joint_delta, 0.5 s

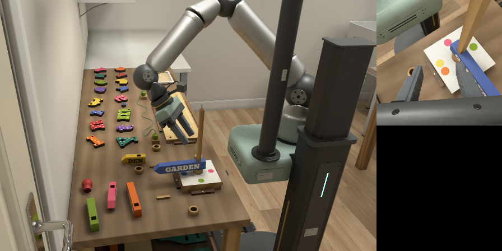R joints -49 45 51 105 -11 77 44, 10 385 126, -30 -54 -79, -88 48 0, 47. Torso joints 477. Base. Camera -915 607 679, 86 -21 -48, -21 -98 4

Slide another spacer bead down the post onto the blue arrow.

R605464482568594418543500 B500500500
